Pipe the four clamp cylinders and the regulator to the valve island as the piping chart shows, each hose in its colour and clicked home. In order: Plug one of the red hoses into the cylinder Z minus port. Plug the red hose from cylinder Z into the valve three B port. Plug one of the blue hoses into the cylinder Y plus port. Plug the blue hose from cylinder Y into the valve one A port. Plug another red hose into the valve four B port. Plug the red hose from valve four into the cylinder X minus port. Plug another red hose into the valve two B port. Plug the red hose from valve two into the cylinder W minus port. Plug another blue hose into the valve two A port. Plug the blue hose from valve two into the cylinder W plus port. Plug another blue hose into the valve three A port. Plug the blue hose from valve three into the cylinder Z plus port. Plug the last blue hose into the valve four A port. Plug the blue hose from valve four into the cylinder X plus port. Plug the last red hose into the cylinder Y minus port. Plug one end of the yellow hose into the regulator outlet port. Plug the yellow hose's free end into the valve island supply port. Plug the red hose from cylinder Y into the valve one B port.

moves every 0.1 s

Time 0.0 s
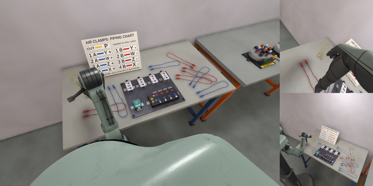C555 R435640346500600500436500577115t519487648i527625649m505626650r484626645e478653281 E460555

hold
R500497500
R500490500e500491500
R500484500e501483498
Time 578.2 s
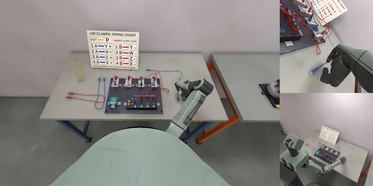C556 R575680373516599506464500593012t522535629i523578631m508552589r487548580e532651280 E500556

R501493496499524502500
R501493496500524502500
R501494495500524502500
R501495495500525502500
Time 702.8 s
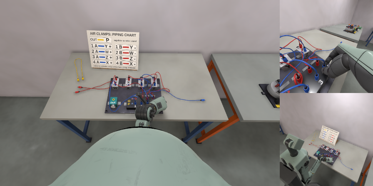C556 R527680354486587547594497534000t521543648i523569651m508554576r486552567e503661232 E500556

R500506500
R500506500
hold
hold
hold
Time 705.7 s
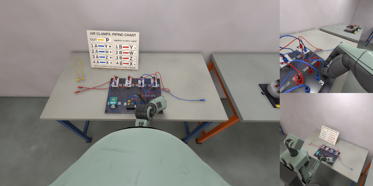C556 R527680355486587547594497534002t520541649i521571651m508552589r487548580e503662233 E500556

Rt502519493i504481492m500500497r500500497
Rt504530487i506470486m500500496r500500496
R500500500t504533485i506468484
Rm500500496r500500497
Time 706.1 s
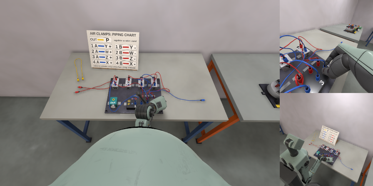C556 R527680355486587547594497534000t519543648i522569650m508553586r487549576e503662233 E500556

Rm500500496r500500497
Rt504529488i506471486m500500496r500500497
Rt503522492i504477491m500500496r500501497
Rt503515495i503484494m500500496r500501497
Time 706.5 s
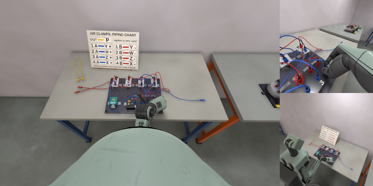C556 R527680355486587547594497534000t519543648i522569650m508553581r487549572e503662233 E500556

Rt502514496i502486495r500501497
R500501499m500500497r500501497
R500503499m500501497r500501497
R500505499
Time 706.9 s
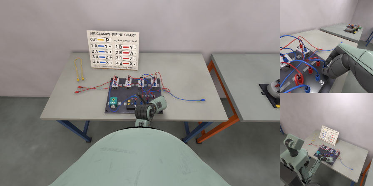C556 R527680355486587547594497534000t520542648i522569650m508553577r487550569e503662233 E500556

R500507499t502518494i503482493r500502499
R500510500t503522492i504479491
R500511500t503525491i505476490
R500511499t502528488i505473488
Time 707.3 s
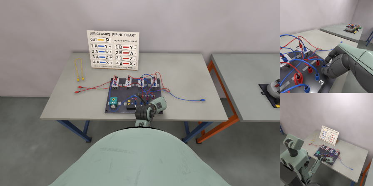C556 R527682355486587547594497534000t521543648i533567650m508554576r487552568e503661233 E500556

Rt502531486i501470485
Rt505532485i494471484
Rt509531486
Ri505470485
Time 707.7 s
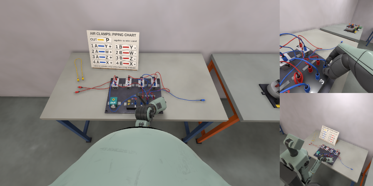C556 R527682355486587547594497534000t516543647i523568649m508554576r487552568e503661232 E500556

hold
R500505500
Rt511533486i506470486
hold
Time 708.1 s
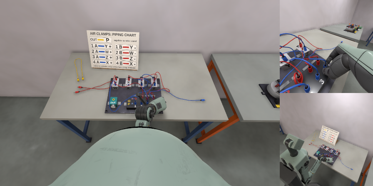C556 R527682355486587547594497534000t517543648i522568649m508554576r487552568e503661232 E500556

R500506500
R500507501
R500507501
hold
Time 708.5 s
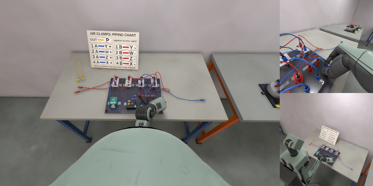C556 R527683355486587548594497534000t519542648i522568649m508554576r487552568e503661233 E500556

hold
hold
R500508500
hold
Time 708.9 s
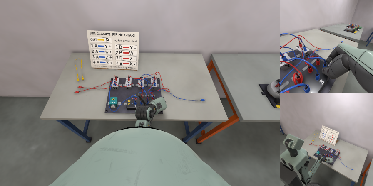C556 R527683355486587548594497534000t519542648i522568649m508554576r487552568e503661233 E500556

R500509500
R500510500
hold
hold
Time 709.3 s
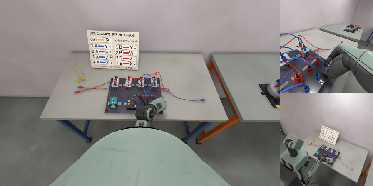C556 R528683355486587548594497534000t520542648i522568650m508554576r487552568e503661233 E500556

hold
hold
R500510500
R500511500
hold
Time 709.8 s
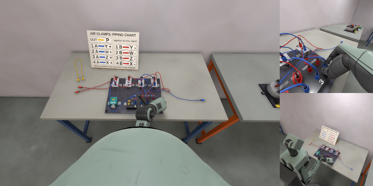C556 R528683355486587548594497534000t521542648i522568650m508554576r487552568e503661232 E500556

R500511501t502533486i506469484
hold
hold
R500505501t501517495i503483494
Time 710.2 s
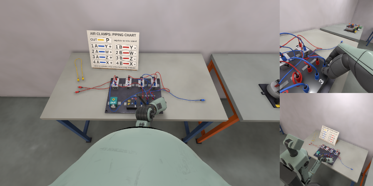C556 R528683355486587548594497534000t522542648i522568649m508554576r487552568e503661232 E500556

R500501500t501500500i499500500
R500500500t500499500i499501500
hold
R500500500t501500500i500501500
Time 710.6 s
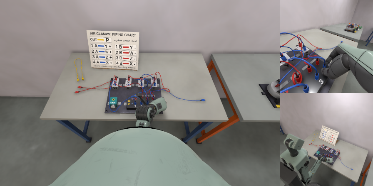C556 R528683354486587547594497534003t521540648i522570650m508554576r487552568e502661232 E500556

hold
R500497501t501499499i500502499
R499495501t500499499
R499494501t500499499i500501500
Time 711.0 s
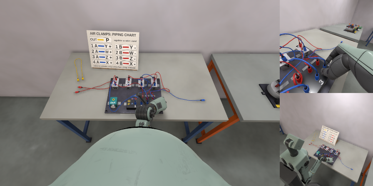C556 R528682355486587547594497534005t522539648i522572649m508554576r487552568e502661232 E500556

R499494500t497499501i499502501m500499514r500496512
R499496500t498507499i500494499m500499512r500496510
Rt498498501i499501500m499500511r500497510
Rt500499500
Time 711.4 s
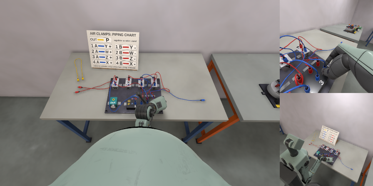C556 R527680355486587547594497534002t520541648i521571650m508553588r487548578e503662233 E500556

Rt499497501i499504501m500500502r500500502
hold
Ri500501500
Rt500502500i500498500
Rt501505500i501494500
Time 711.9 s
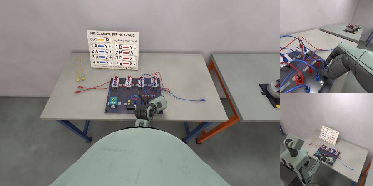C556 R527680355486587547594497534006t519538649i521574650m508553590r487548580e503662233 E500556

Rt500506500
Rt500505500i501494500
Rt500506498i501493498m500500499
Rt502519493i503480492m500500497r500501497
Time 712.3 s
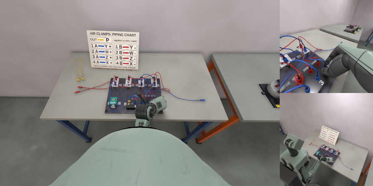C556 R527680355486587547594497534001t519541649i521570651m508553589r487548580e503662233 E500556

Rt504531487i506469485m500499496r500500496
Rt504534484i506467483m500500496
Rt504534485i506467484m500500496r500500497
Rm500500496r500500497
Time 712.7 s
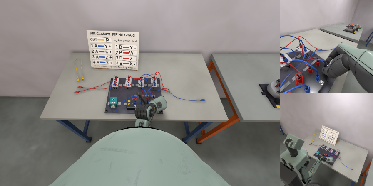C556 R527680355486587547594497534000t519543648i523569650m508553584r487549575e503662233 E500556

Rm500500496r500500497
Rm500500496r500500497
Rt505533485m500500496r500501497
hold
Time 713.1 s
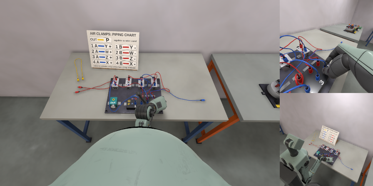C556 R527680355486587547594497534000t518543648i523569650m508553579r487549571e503662233 E500556

Rt506533485i505466483m500500497r500501497
hold
Rm500501498r500501498
hold
Rt507533485m500501499r500502499
R500501500
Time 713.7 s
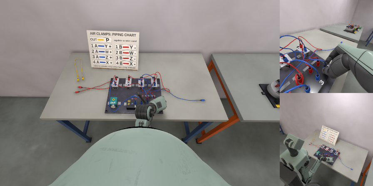C556 R527680355486587547594497534000t519543648i523569650m508554576r487551568e503662233 E500556

R500503500
R500505500
R500507500
R500510500
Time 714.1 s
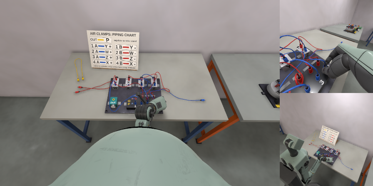C556 R527681355486587547594497534000t519544648i523569650m508554576r487552568e503662233 E500556

R500511500
R500509500
hold
hold
hold
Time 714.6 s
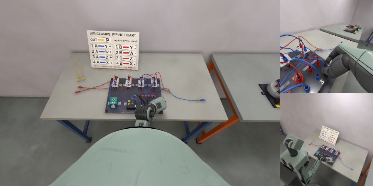C556 R527681355486587548594497534000t519544648i523569650m508554576r487552568e503661233 E500556

R500504501t503517494i502482493
R500499501t500500501i500499500
R499498501t500499500i500501500
hold
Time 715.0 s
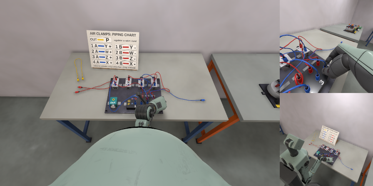C556 R527681355486587547594497534001t518542649i523570651m508554576r487552568e503662233 E500556

R500498499t501500499i500500499
R501495497i500500499
R502489495t501496500i500504500m500500501r500500501
R502483493t501493500i499508500m500500502r500498505
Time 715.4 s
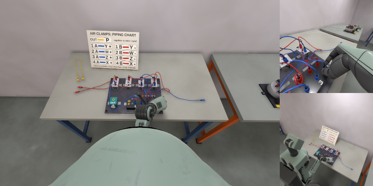C556 R527678354486587547594497534003t519541648i523572650m508554576r487552568e503662233 E500556

R503476490t500494501i498506500m500498509r500497508
R504470489m500499510r500497508
R504468490m500499509r500499506
R504470491m500501506r500500504
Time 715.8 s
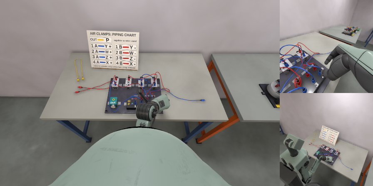C556 R529666349486587547594497534011t519535649i521578650m508552586r487548577e502662234 E500556

R503478493m500500503
R501487495
R501494498
hold
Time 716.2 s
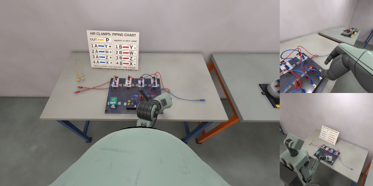C556 R530659347486587547594497534012t519535649i521578650m508552589r487549579e502662237 E500556

R500500500
hold
hold
R504500502498498500500t500501500i500499500r500500501
R510501504497495499500
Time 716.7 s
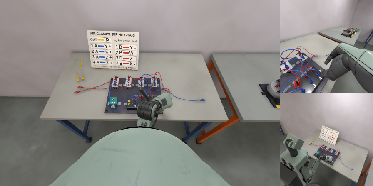C556 R530659347485588546594498535011t519535649i521578650m508552589r487549579e503662238 E500556

R517501506495492498500
R525502507493489497500i500499500
R533502510491485495500
R538502512489482493500
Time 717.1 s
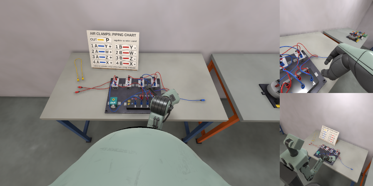C556 R541660350483593533586498551010t519535649i521577650m508552589r487549580e505662248 E500556

R542500513490481492500
R545499514490481491500
R548497514491482491500
R550494514493483491500
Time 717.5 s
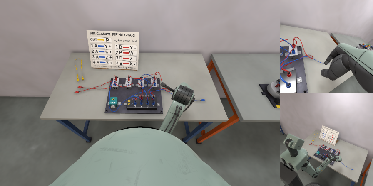C556 R561660355488598514567498574010t519535649i521577650m508552589r487549580e516659265 E500556

R552493514493483490500
R553494514494483490500
R554496515495483489500
R555499515495482488500
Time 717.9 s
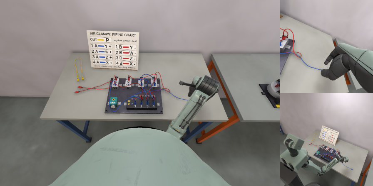C556 R586658361500600502544498590010t519535649i521577650m508552589r487549580e532652278 E500556

R553502514496482488500
R551505513497483488500
R544509511499484488500
R537513509500486490500
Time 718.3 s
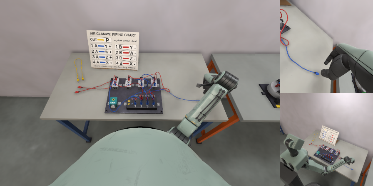C556 R609660367517598499518498598010t519535649i521577650m508552589r487549580e544644284 E500556

R528518507500490492500
R522520506500492493500
R516523505500494494500
R512524503501495496500
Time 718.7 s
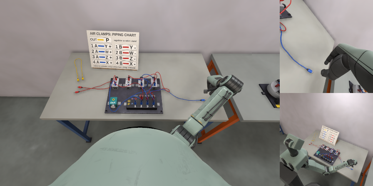C556 R621668370527596500504498600010t519535649i521577650m508552589r487549580e549642285 E500556

R508521502501496497500
R506517502501497497500
R504511501
R502507501500499499500
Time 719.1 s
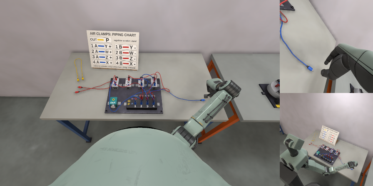C556 R624676370530595503499497600010t519535649i521577650m508552589r487549580e549642284 E500556

R501504501
hold
hold
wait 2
R498502500500500497500
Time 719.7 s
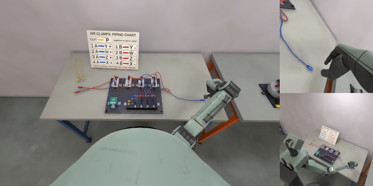C556 R625677371531595503499498600010t519535649i521577650m508552589r487549580e549642284 E500556

R496505499500500493500
R493510499500500488500
R491514499500500483500
R489519498500501478500
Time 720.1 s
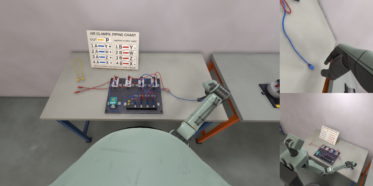C556 R623680370543590503498498600010t519535649i521577650m508552589r487549580e541648280 E500556

R488521498501501475500
R488522498501500475500
R490521498500500477500
R492521498500500480500
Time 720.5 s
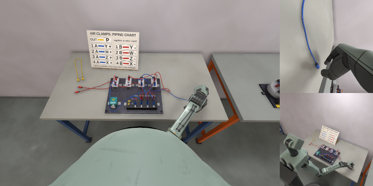C556 R619689369575566502499498600010t519535649i521577650m508552589r487549580e526656272 E500556

R494520499501500484500
R496517499501500489500
R497513500500500493500
R499509500500500496500
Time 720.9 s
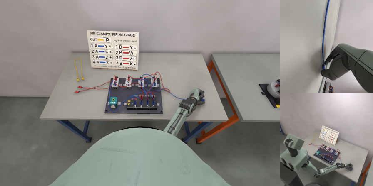C556 R618696369586551503498497600010t519535649i521577650m508552589r487549580e521658268 E500556

R499506500500499498500
hold
R500503500
hold
Rt502500500
Rt502503500i500499500
